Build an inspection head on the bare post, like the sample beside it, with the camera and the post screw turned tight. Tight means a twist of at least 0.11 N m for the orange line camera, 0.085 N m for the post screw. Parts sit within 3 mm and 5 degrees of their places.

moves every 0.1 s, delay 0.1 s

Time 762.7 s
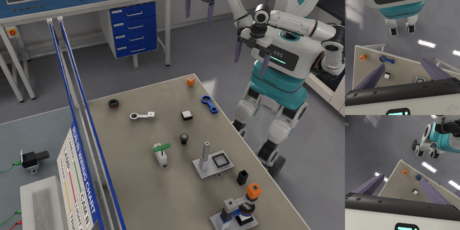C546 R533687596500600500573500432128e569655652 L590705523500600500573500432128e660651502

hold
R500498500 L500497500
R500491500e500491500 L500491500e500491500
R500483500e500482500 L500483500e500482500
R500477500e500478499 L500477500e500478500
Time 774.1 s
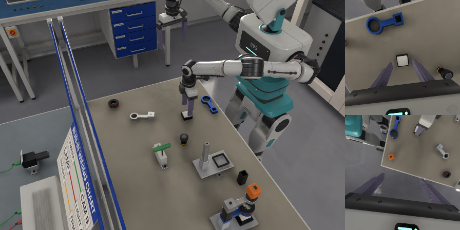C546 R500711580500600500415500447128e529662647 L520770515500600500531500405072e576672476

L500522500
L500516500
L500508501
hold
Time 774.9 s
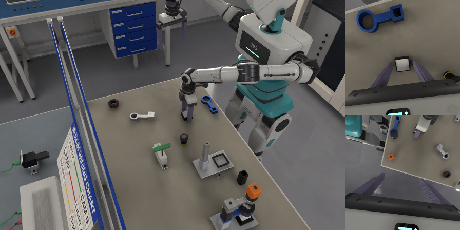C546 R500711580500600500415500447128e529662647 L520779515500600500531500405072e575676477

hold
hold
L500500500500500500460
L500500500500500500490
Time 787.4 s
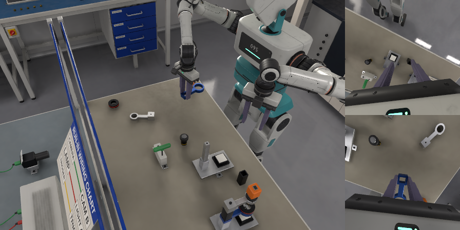C546 R518746513500600500435500576033e516658582 L584712437500600500587500450060e660660434

R501500499 B508501567
L500500499 B509501571
L501500499 B510501574
B509500575
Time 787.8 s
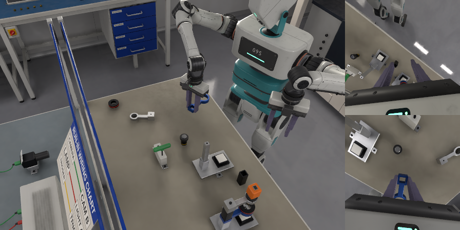C546 R528746489500600501420500560033e511658555 L608712428500600500595500469060e684661442

R500499500 B509500574
R500499500499500500500 B509501571
B508501566
B507501558
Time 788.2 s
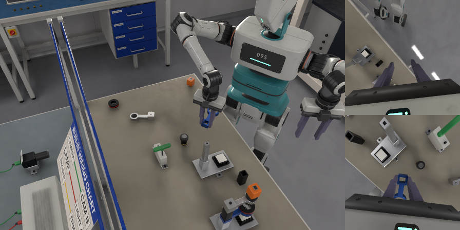C546 R544746465500600500409500541033e512658527 L635711425500600500600500492060e706661454

B506500549
B505500539
R499500501 L499500500 B503500528
L499500500 B502500516
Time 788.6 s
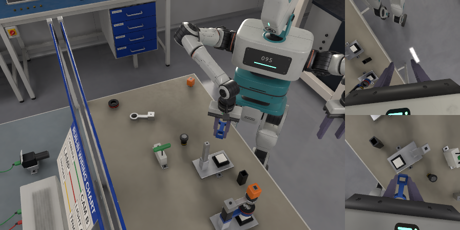C546 R556746453500600500404500527033e515658511 L652712426500600500600500506060e717661464

R499499501 L498500500
hold
hold
hold
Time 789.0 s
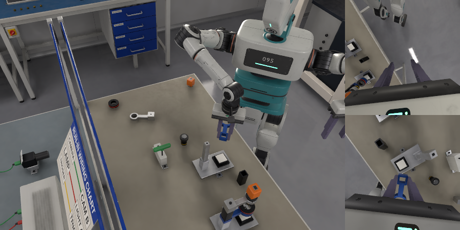C546 R557746452500600500403500526033e515658511 L654712426500600500600500507060e717660464

hold
hold
R499490499500507500500
R497479497500515500500
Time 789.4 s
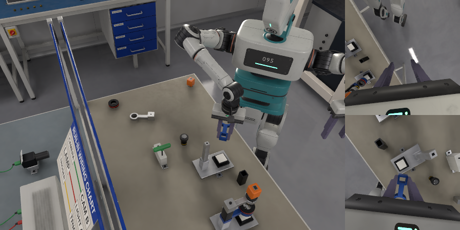C546 R557746452500600500404500527033e515657511 L654712426500600500600500508060e717660464

R490470491500524500500
R481467484501530500500
R474472477501533500500
R470480473500533500500
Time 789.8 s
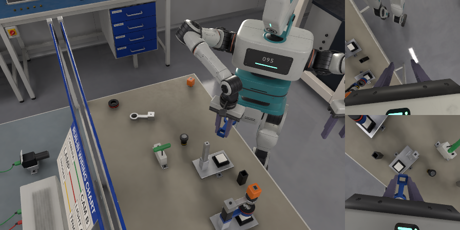C546 R551733446500600500422500562033e517653512 L654712426500600500600500508060e717660464

R468488472500531501500
R471495475500527501500
R480503482500518501500
R490509490499509501500
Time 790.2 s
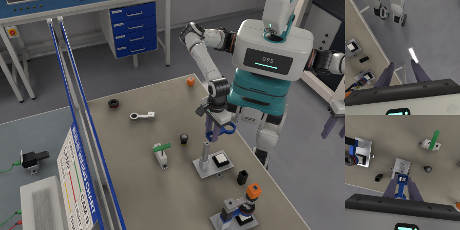C546 R538728435500600501456500590033e521656507 L654712426500600500600500508060e717660464

R496507496499504501500
hold
hold
hold
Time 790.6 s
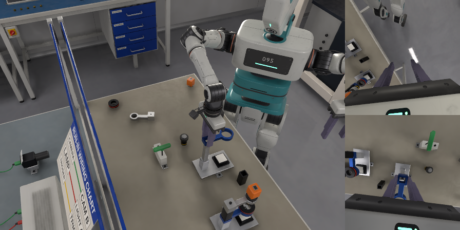C546 R537731434499600500461500592033e521657507 L654712426500600500600500508060e717660464

hold
hold
R500500500500500499500
hold
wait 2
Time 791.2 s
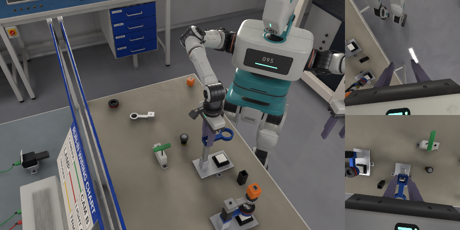C546 R537731433500600500461500592033e521657507 L654712426500600500600500508060e717660464

R500500501
R501502501
R501503500
R500504500
R500505500
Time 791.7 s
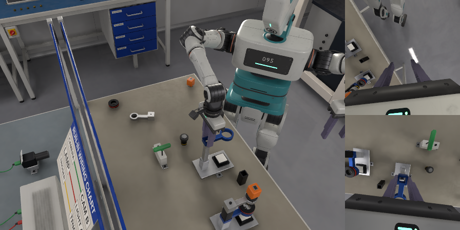C546 R537732434500600500461500592033e520658507 L654712426500600500600500508060e717660464

R500506500
R500505500
R500504500
hold
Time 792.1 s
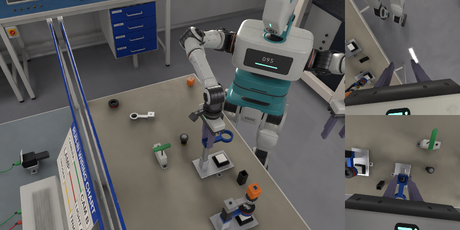C546 R537734434500600500461500592033e520659506 L654712426500600500600500508060e717660464

hold
hold
R500511500
R500522500
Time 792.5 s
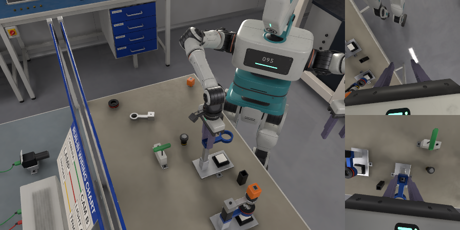C546 R537735434500600500461500592033e520659506 L654712426500600500600500508060e717660464

R500531500e494515496
R500534500e493518495
R500536500
R500534500
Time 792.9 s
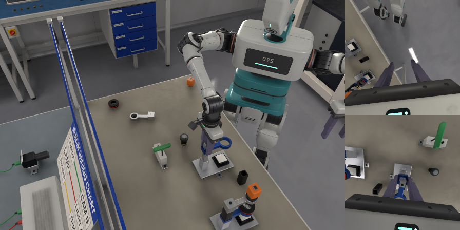C546 R537749434500600500461500592033e517667504 L654711426500600500600500508060e717660464

R500527500
R500520500
R500512500
R500507500500500500513
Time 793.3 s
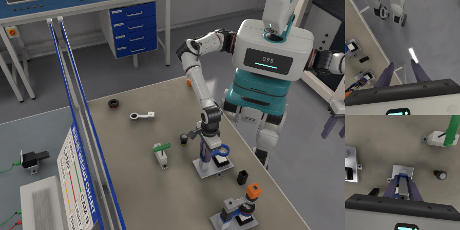C546 R537761434500600500461500592033e517671503 L654712426500600500600500508060e717660464

hold
hold
hold
hold
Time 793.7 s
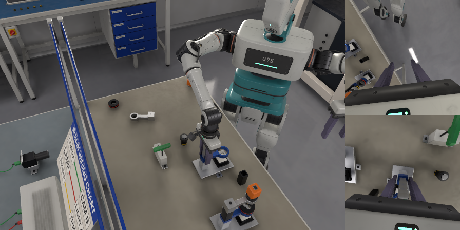C546 R537762433500600500461500592046e517671502 L654712426500600500600500508060e717660464

hold
R500488500
R500474500500500500532
R498460501
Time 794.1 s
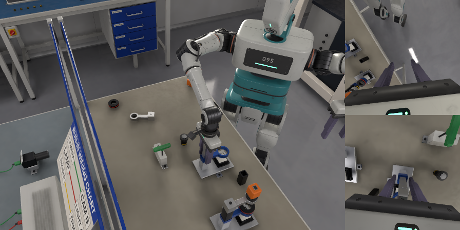C546 R537756433500600500461500592067e517669503 L654712426500600500600500508060e717660464

R496452504
R492449507
R487452511
R478459518
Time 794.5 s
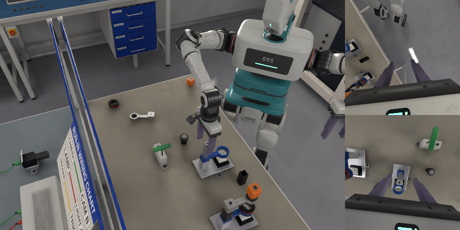C546 R533734437500600499461501592078e515659510 L654712426500600500600500508060e717660464

R470469525
R465484530e478490532
R461497534
R460507534e471507534
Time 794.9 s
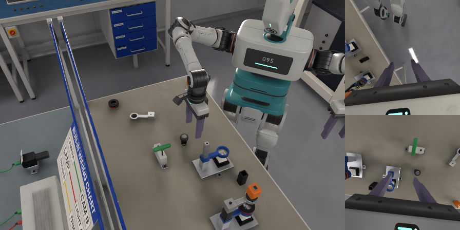C546 R518726450500600499461501592078e505655524 L654712426500600500600500508060e717660464

R460513533e470516533
R461516533
R462516533e476519533
R462515533e478522533
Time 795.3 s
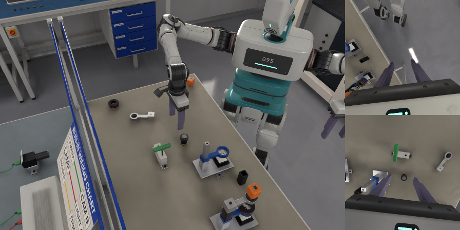C546 R501732464500600499461501592078e493663540 L654711426500600500600500507060e717660464

R461516533
R461516533
R461515533
R461515533e490522530
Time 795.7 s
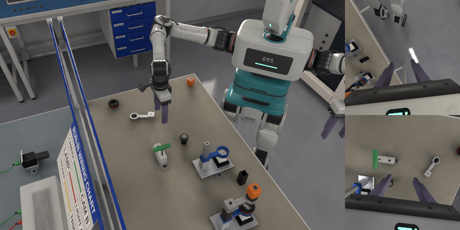C546 R484739479500600499461501592078e486671555 L654712426500600500600500508060e717660464

R461515533
R461515533
R461515533
R461515533
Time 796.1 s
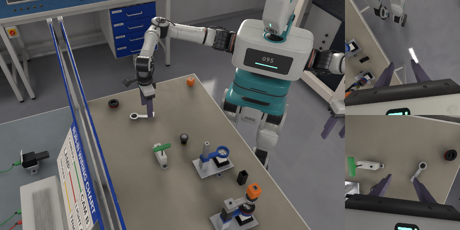C546 R466746494500600499461501592078e484680568 L654712426500600500600500508060e717660464

R461515533
R461515532
R461515532
R461515533
